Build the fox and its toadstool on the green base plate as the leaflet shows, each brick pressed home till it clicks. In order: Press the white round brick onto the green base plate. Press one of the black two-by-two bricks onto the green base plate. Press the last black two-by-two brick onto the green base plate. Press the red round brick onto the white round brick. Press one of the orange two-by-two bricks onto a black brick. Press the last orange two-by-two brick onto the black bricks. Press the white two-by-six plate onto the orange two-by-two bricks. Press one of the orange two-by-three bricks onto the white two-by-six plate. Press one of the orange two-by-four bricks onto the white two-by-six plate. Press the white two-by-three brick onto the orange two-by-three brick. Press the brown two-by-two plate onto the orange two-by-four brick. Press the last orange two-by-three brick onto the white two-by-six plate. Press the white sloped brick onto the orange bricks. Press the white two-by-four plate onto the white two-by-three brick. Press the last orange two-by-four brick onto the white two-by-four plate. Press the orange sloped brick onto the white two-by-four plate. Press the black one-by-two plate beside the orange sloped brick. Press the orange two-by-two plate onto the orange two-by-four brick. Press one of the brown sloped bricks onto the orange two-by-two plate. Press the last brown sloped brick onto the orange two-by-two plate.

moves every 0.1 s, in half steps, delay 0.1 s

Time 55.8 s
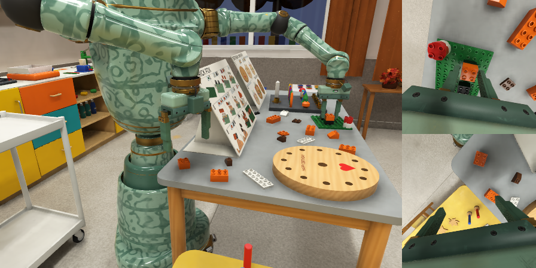C521 R492568402500600499573500569110e427490378 L632588519500600500401500515040e581494553

R481500495500506500500 L500480500
R459502489500514500500 L496460499
R428502481500524500500 L486436489502498500500e492484531
R405504473500534500500 L472424475502498500507e489488539
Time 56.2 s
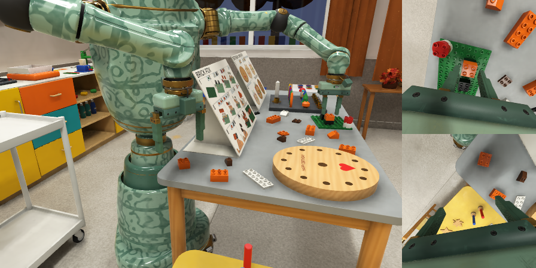C521 R486568401500600499577500563110e423490377 L632582518500600500401500515040e580492555

R394506469502538500500 L452444453502496498500e493498525
R392506469502538500500 L434478435504494499500e499508504
R392506469500538500500 L426500428504494501500
R392508469500538502500 L424506425504494501500
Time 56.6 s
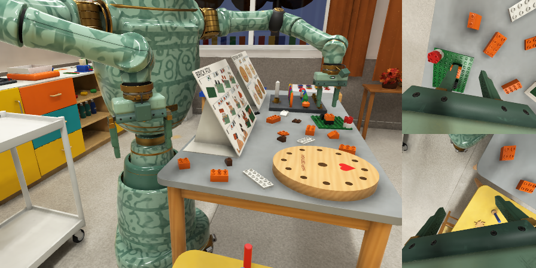C521 R464569394501600500592499540110e399492378 L621573507501600502401501512047e579492560

R392506469500538502500 L424506425504494501500
R394506469500538502500 L422508425504494501500
R407506473500534502500 L424508425502494500500
R425504478500526502500 L424508427502494500500
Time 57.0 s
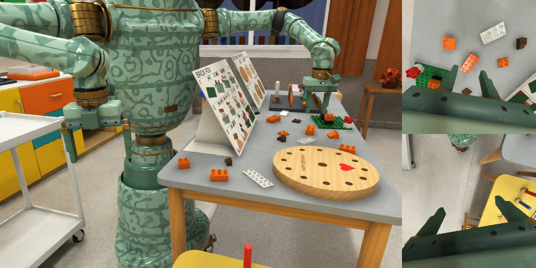C521 R441571387501600500599499512110e373496389 L604575491501600505400500507047e581492552

R450502485500518502500 L424508427502492500500
R473502491500510502500 L424508425502492500500
R491500496 L426508426504494501500
L424508427504494501500
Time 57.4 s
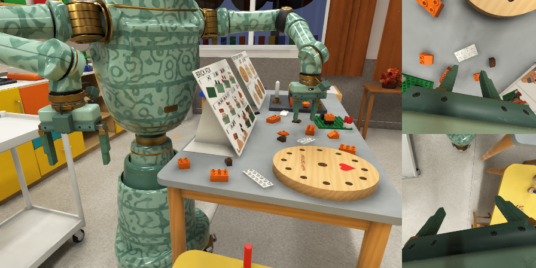C521 R432571384500600500600500501110e363498397 L590577477501600507400501502047e582492539

L424506427502494500500e492502419
L424506427502494500500
L426506426502494500500
L426508426502494500500
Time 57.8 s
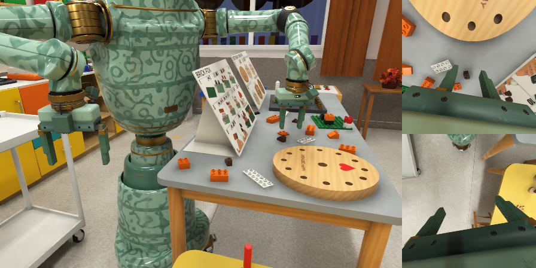C521 R432571384500600500600500501110e363498397 L572579459500599510400500497047e581494521

L424508427504494501500
L424506427502494500500
L424508427502494500500
L426508426502494500500
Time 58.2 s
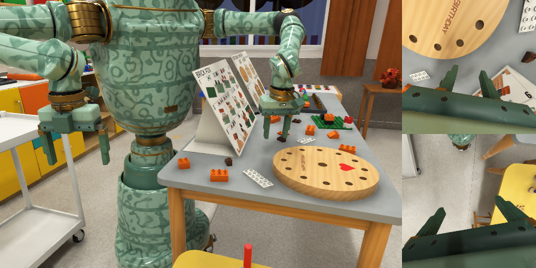C521 R432571384500600500600500501110e363498397 L555580443499599513400500492047e574497502

L424508425502494500500
L424506427502494500500
L418506437502494500500
L412508448502494500500
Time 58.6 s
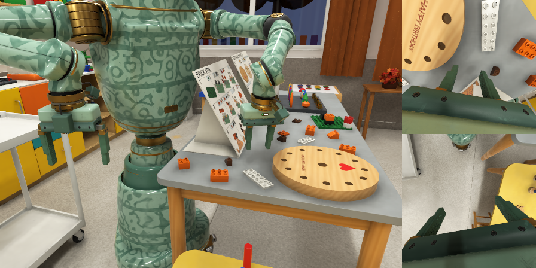C521 R432571384500600500600500501110e363498397 L539582427498599516401500487047e562501484

L403508473502494500500
L397508496502494500500
L395506510502494500500
L393506518502494500500
